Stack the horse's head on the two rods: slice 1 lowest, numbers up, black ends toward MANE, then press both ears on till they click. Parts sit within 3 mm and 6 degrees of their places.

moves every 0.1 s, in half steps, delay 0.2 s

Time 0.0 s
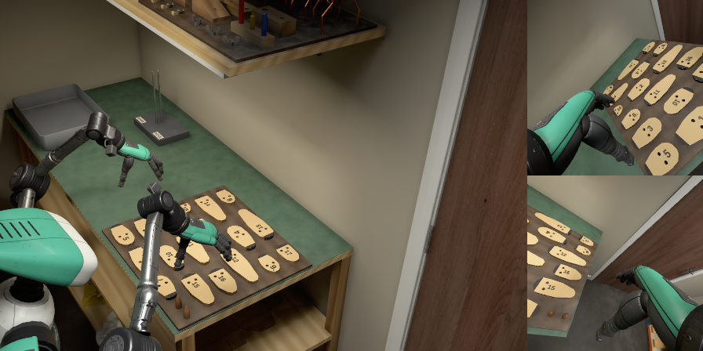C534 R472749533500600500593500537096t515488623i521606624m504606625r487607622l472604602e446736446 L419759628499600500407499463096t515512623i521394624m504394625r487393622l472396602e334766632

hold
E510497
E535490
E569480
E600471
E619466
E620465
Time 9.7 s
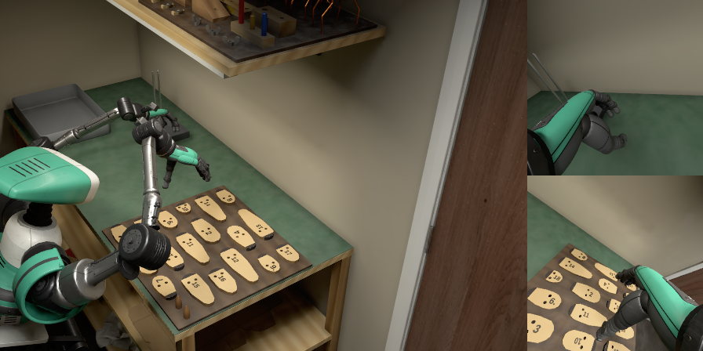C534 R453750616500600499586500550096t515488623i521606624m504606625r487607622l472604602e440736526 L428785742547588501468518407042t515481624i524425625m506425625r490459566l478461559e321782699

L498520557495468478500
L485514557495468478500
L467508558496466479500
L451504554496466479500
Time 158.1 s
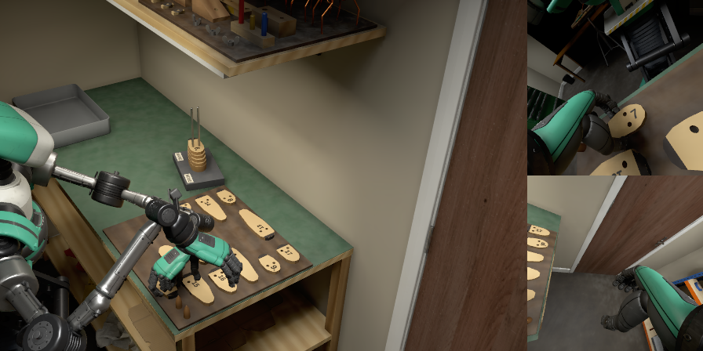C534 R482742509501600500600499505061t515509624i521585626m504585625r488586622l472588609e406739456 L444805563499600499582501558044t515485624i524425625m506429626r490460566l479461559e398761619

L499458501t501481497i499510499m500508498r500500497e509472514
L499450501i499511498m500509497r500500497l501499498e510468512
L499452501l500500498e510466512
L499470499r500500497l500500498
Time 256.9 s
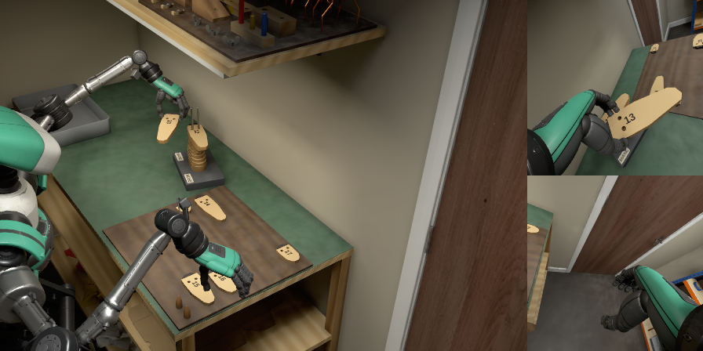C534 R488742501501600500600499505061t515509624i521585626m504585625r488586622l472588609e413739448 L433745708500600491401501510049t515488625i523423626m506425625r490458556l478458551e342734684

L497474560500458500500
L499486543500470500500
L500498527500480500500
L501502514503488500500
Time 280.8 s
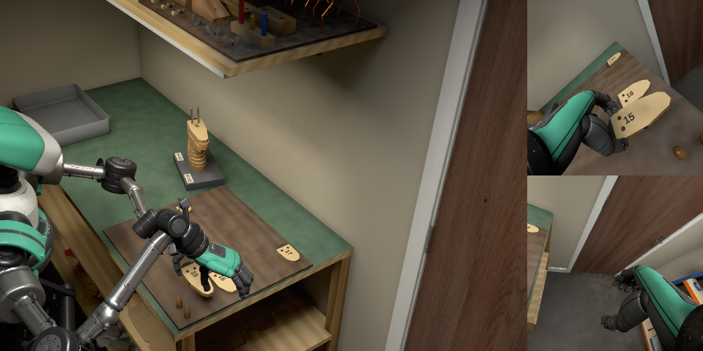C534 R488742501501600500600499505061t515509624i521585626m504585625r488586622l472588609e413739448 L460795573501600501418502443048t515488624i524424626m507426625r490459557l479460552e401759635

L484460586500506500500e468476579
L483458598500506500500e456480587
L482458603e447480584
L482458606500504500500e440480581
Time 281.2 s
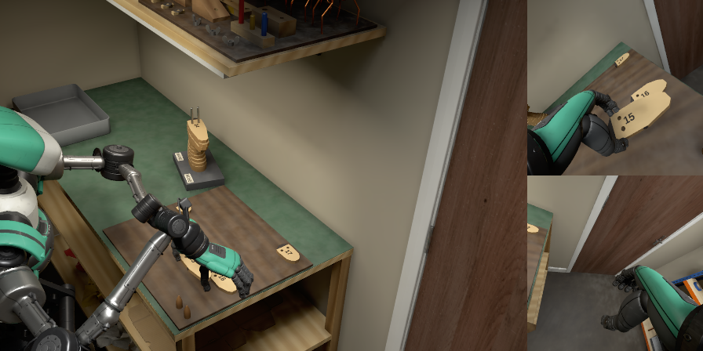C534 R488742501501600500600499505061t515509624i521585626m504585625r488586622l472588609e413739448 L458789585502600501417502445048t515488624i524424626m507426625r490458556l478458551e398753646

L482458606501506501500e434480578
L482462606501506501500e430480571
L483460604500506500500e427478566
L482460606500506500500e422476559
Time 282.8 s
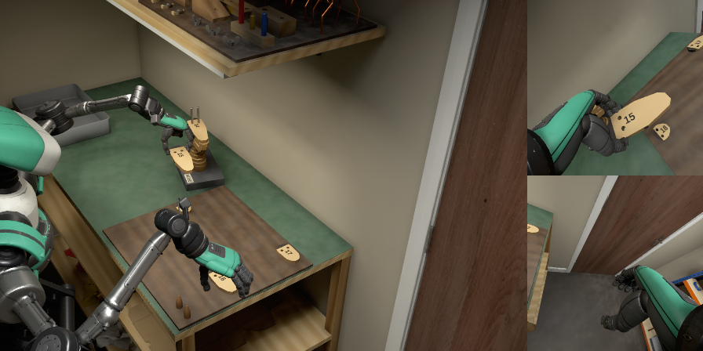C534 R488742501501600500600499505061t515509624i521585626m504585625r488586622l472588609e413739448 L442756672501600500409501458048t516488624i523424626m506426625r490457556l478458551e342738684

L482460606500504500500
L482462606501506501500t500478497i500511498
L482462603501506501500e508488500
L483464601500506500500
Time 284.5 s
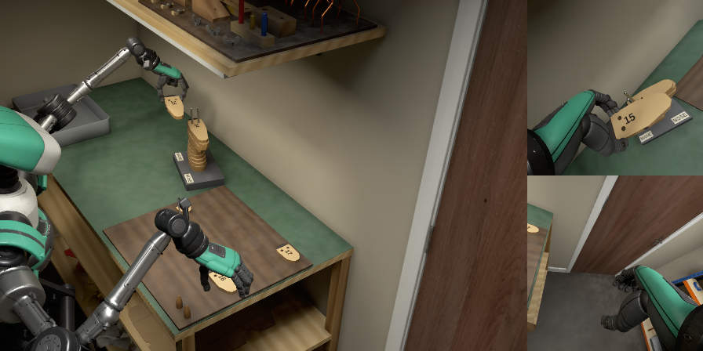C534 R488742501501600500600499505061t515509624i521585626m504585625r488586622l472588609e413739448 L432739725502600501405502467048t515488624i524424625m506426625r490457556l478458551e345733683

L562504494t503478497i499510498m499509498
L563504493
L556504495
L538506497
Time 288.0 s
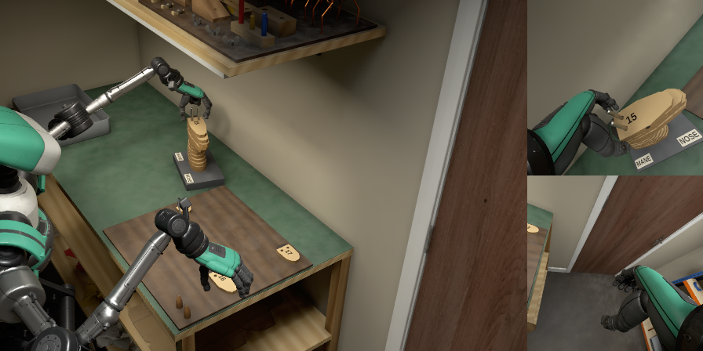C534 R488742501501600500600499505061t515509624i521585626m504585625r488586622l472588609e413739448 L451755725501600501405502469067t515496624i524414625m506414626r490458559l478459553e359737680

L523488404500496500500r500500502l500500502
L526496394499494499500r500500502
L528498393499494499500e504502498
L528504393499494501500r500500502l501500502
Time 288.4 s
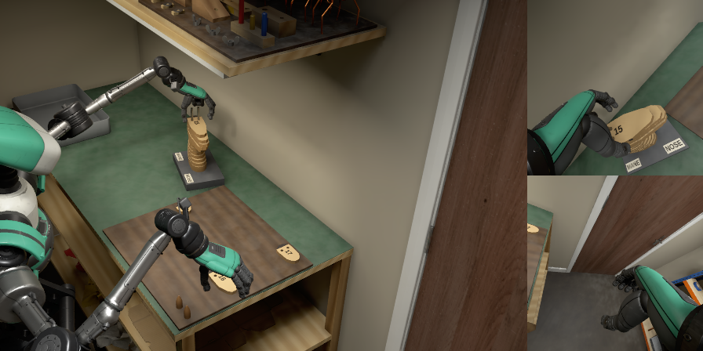C534 R488742501501600500600499505061t515509624i521585626m504585625r488586622l472588609e413739448 L455751711501600501406502466072t515497624i524410625m506410626r490459564l478460556e358738681

L526506394499496501500
L525512393500496500500
L525514396500494500500
L525516396499494499500
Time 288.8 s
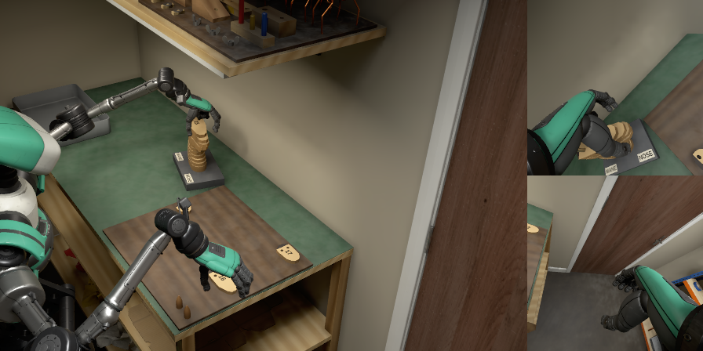C534 R488742501501600500600499505061t515509624i521585626m504585625r488586622l472588609e412739448 L461751688501600501407502462072t515497624i524410625m506410626r490459566l479461559e361739680

L525520396497496500500
L522526396499496501500e540506480
L522530396500494500500e540508477
L521532397500494500500e544510473
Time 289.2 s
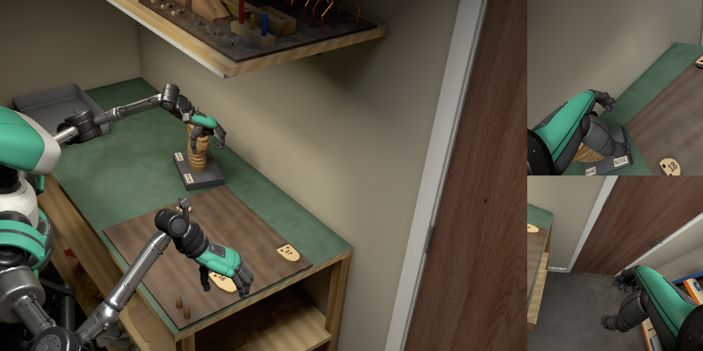C534 R488742501501600500600499505061t515509624i521585626m504585625r488586622l472588609e412739448 L467755666502600501409502459072t515497624i524410625m506410626r490459566l479461559e368742676

L518534397500496500500
L514538399500496500500
L514540399500494500500
L513542400500494500500
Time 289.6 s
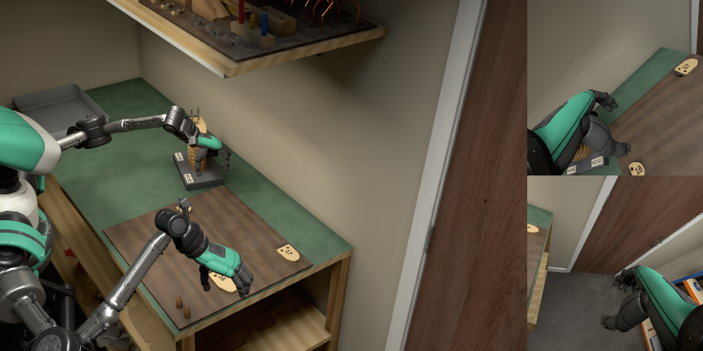C534 R488742501501600500600499505061t515509624i521585626m504585625r488586622l472588609e413739448 L471762645501600501411502455072t515497624i524410625m506410626r490459566l479461559e377743671

L511542399500494500500
L511542399499494499500e543514450
L510544400e543512447
L511544402500496500500e543514441
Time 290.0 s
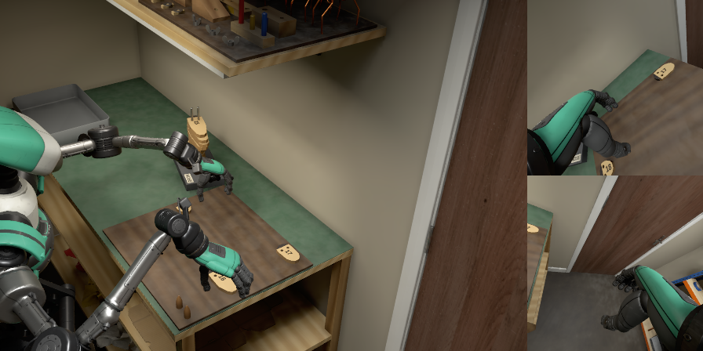C534 R488742501501600500600499505061t515509624i521585626m504585625r488586622l472588609e413739448 L474770624501600501413502451072t515497624i524410625m506410626r490459566l479461559e387748662

L510546400499494501500e541518434
L510544400500494500500e538516429
L510548403500494500500e534516428
L509550408500494500500
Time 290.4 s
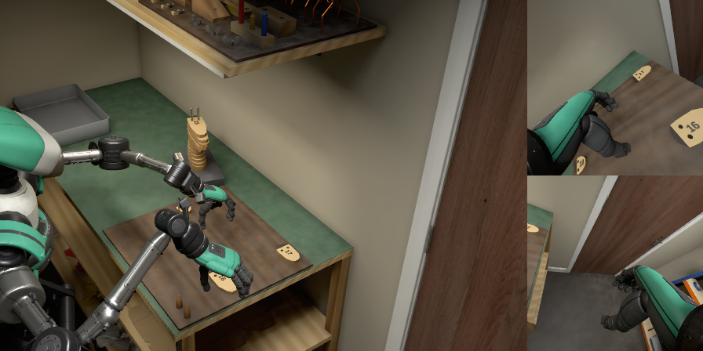C534 R488742501501600500600499505061t515509624i521585626m504585625r488586622l472588609e413739448 L477780603501600501415501448072t515497624i524410625m506410626r490459566l479461559e396751650

L508548415499494499500
L507542433
L504538455500498500500
L502528474500498500500
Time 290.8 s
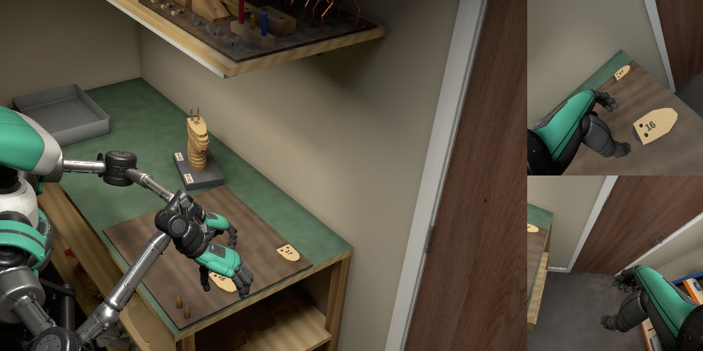C534 R488742501501600500600499505061t515509624i521585626m504585625r488586622l472588609e412739448 L479790584501600501417501444072t515497624i524410625m506410626r490459566l479461559e403754634

L499520489
L500510497
hold
hold
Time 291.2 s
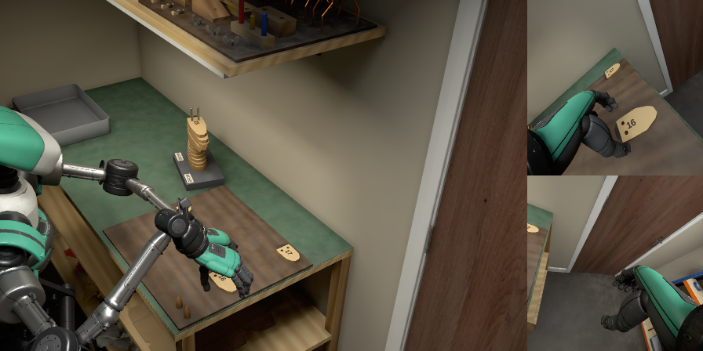C534 R488742501501600500600499505061t515509624i521585626m504585625r488586622l472588609e413739448 L480796577501600501418502443072t515497624i524410625m506410626r490459566l479461559e404757628

hold
hold
L500516500t500495500i500505500m500505500
L501534499
L501540499t500495500i500505500m500505500
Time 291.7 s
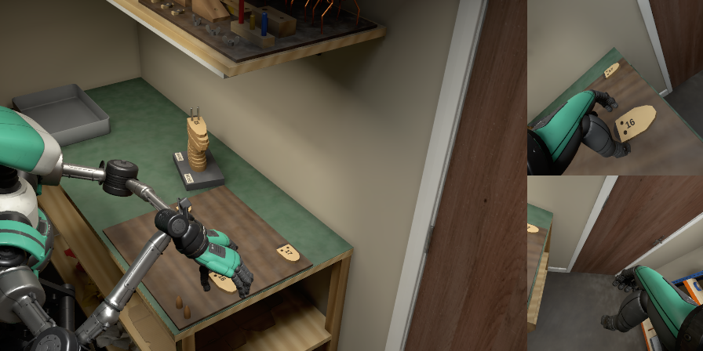C534 R488742501501600500600499505061t515509624i521585626m504585625r488586622l472588609e412739448 L480797577501600501418502443072t515497624i524410625m506410626r490459566l479461559e404757628

L503530500t500496500i500505500m500505500
L500522500t500496500i500505500m500505500
L500512500t499496500i500505500m500505500
Lt499496500i500505500m500506500e502496504
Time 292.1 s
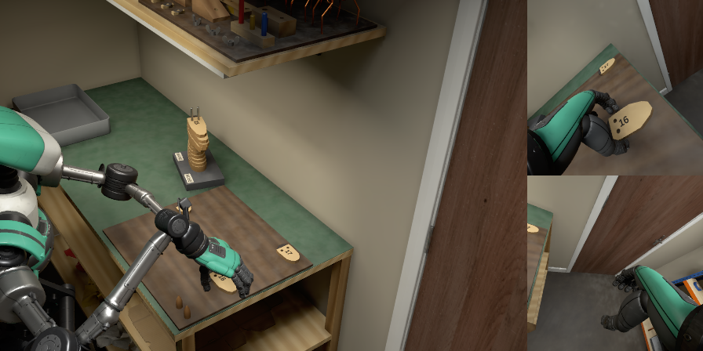C534 R488742501501600500600499505061t515509624i521585626m504585625r488586622l472588609e413739448 L480804577501600501418501443059t516491624i524417625m506417626r490459566l479461559e403760627

Lt500496500i500505500m500506500
L499500501t500501500i499500500m500506500
Lt500496500i499501500m500502499r500500499
Lt501487499i499505499m500504498r500500497l500500498
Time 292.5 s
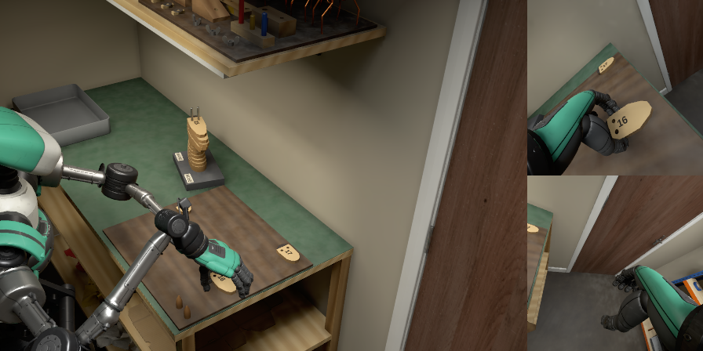C534 R488742501501600500600499505061t515509624i521585626m504585625r488586622l472588609e413739448 L480805577501600501418502443051t515488625i524422625m506423626r490459566l479461559e403760628

L500496500t501478497i500509499m500507497
L500478500t501479497i500509499m500509498r500500497l501500497
L500458500t501478497i499511499m500511498r500500497
L499450499r500500497l501499498
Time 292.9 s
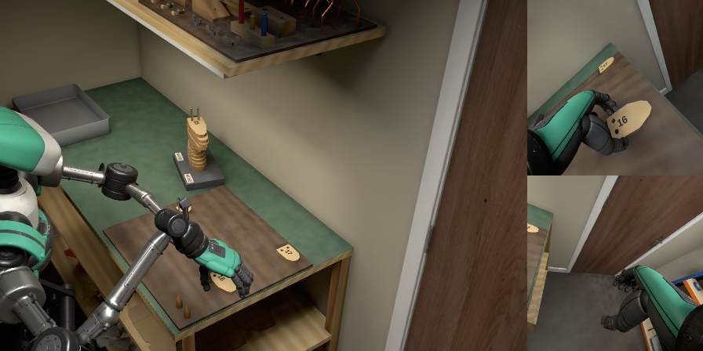C534 R488742501501600500600499505061t515509624i521585626m504585625r488586622l472588609e413739448 L480805577501600501418501443049t515487624i524422625m506423625r490459564l479461558e403760628

L500452500m499511497r500500497l500500498
L500468500i499511498r500500497l500500498
hold
Lr500499497l500499498
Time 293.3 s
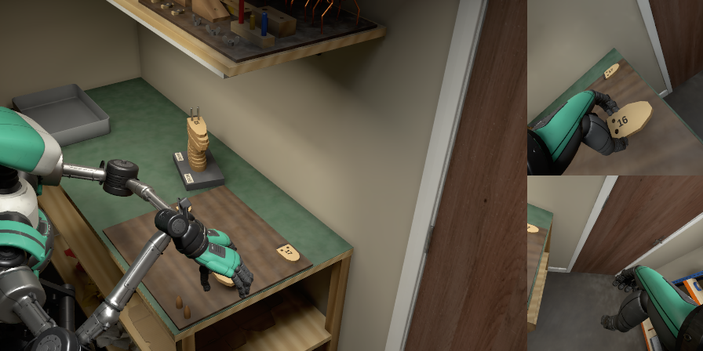C534 R488742501501600500600499505061t515509624i521585626m504585625r488586622l472588609e413739448 L480795577501600501418502443049t515487625i523423626m506423625r490459560l479460555e404757628

hold
L499498501
L494486516500502500500r500499498l500499498
L487474535
L479462562499504499500e482488565
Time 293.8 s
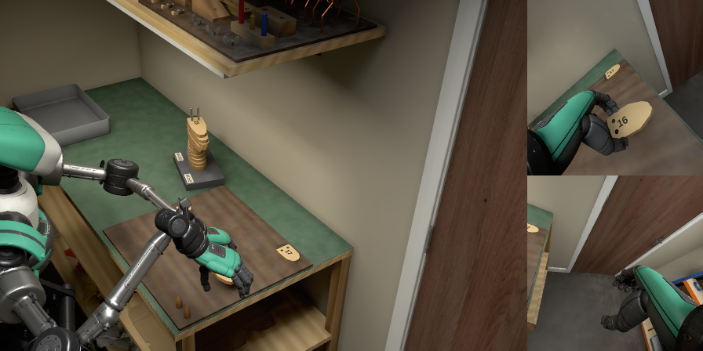C534 R488742501501600500600499505061t515509624i521585626m504585625r488586622l472588609e413739448 L480795577501600501418502443049t515487625i523423625m506424625r490459557l479459552e404756628

L471456582500504500500e471486582
L465454595500506500500e462486589
L463458599500506500500e456488587
L465458601e450486584
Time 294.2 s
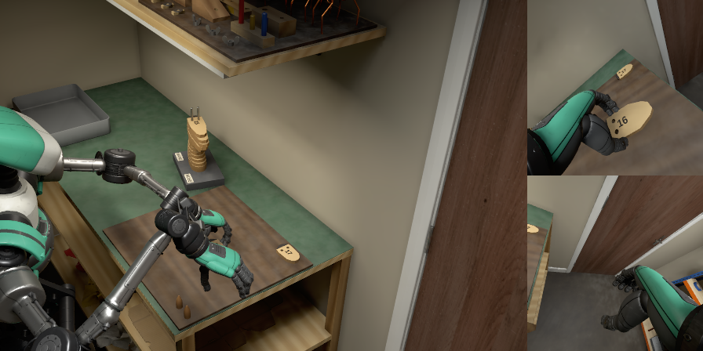C534 R488742501501600500600499505061t515509624i521585626m504585625r488586622l472588609e413739448 L475787591502600501416502445049t515487625i523423625m506424625r490458556l478458551e401754640

L465458601501504501500
L465456601501506501500
L465458601501506501500
L465458601499506501500
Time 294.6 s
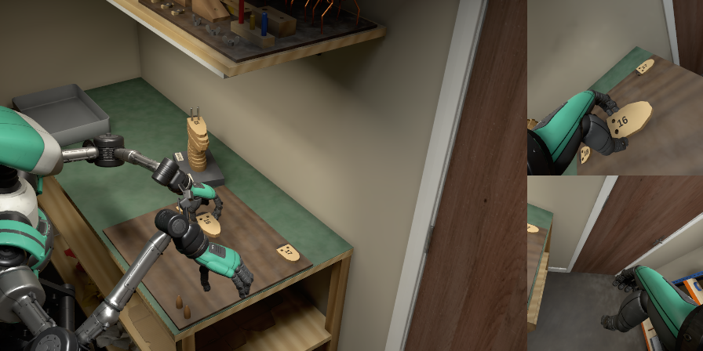C534 R488742501501600500600499505061t515509624i521585626m504585625r488586622l472588609e412739448 L467778612502600501414502449049t515487625i523423625m506424625r490458556l478458551e390752658

L465458601499506501500e429478560
L465458601500504500500e425476556
L465458601501504501500e427476547
L465458601501506501500e430478539
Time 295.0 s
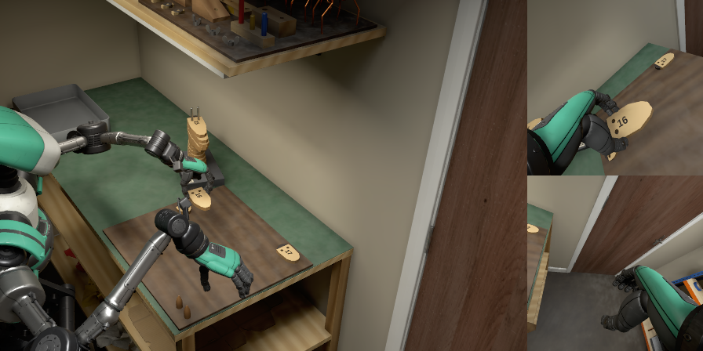C534 R488742501501600500600499505061t515509624i521585626m504585625r488586622l472588609e412739448 L460770632502600500412502453049t515487625i523423625m506424625r490458556l478458551e376748671

L466458602500506500500e429478533
L466460602500504500500e428478529
L466460602500504500500
L466460602500506500500
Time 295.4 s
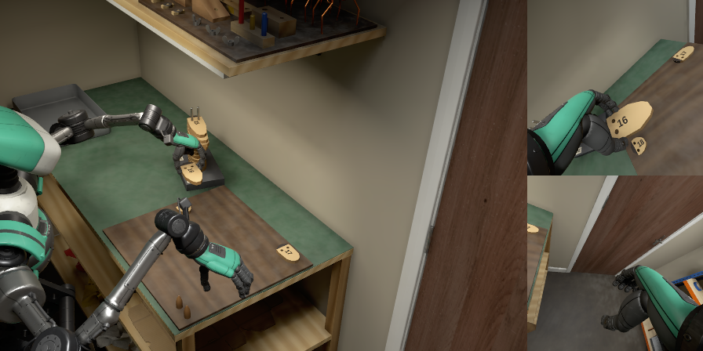C534 R488742501501600500600499505061t515509624i521585626m504585625r488586622l472588609e413739448 L452761654502600500410502456049t515487625i523423625m506424625r490458556l478458551e360744680

L468460603500506500500
L471460603500504500500
L471462603501504501500
L472464605501504501500
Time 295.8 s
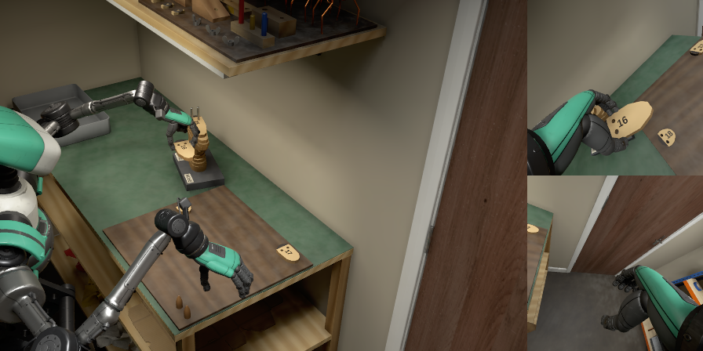C534 R488742501501600500600499505061t515509624i521585626m504585625r488586622l472588609e413739448 L445753675502600500409502460049t515487625i523423625m506424625r490458556l478458551e347739683

L474464606501506499500
L474466606501506499500t501478496m500509498r499499500
L474468606500504500500
L476470603500504500500
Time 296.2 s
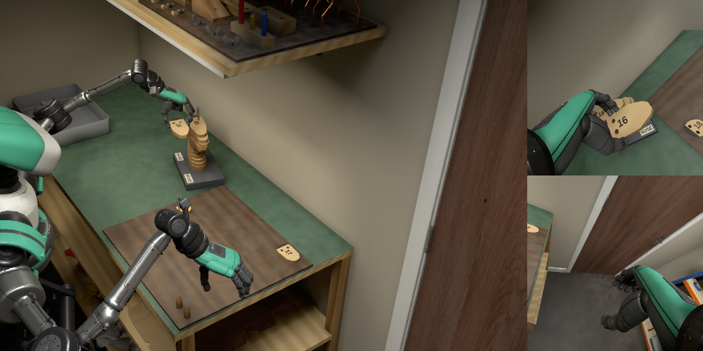C534 R488742501501600500600499505061t515509624i521585626m504585625r488586622l472588609e413739448 L439745697502600500407502463049t515487625i523423625m506424625r490458556l478458551e341737684

L479474600501504501500e518486498
L482482581501504501500
L487488561
L492500539503502500500
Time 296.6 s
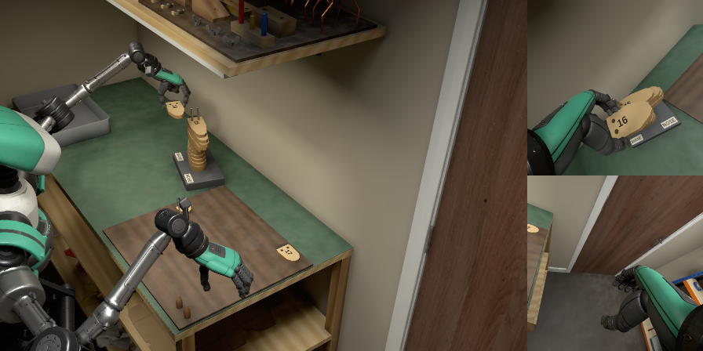C534 R488742501501600500600499505061t515509624i521585626m504585625r488586622l472588609e413739448 L434740718502600500406502466049t515487625i523423625m506423625r490457556l478458551e343735684

L495504523
L496504510
L499500504500500500500
L500498500
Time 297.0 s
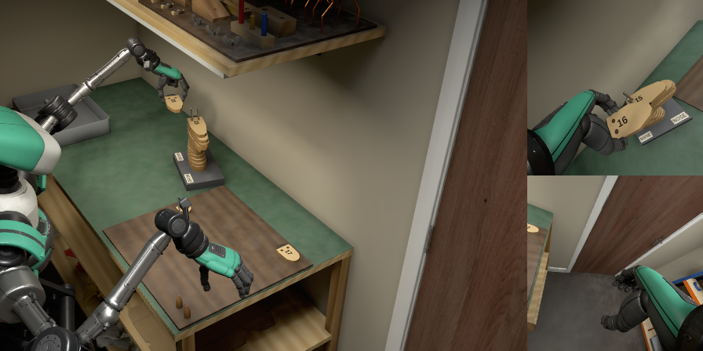C534 R488742501501600500600499505061t515509624i521585626m504585625r488586622l472588609e413739448 L433740726502600501405502468049t515487625i523423625m506423625r490457556l478458551e346734683

hold
hold
hold
L518500495
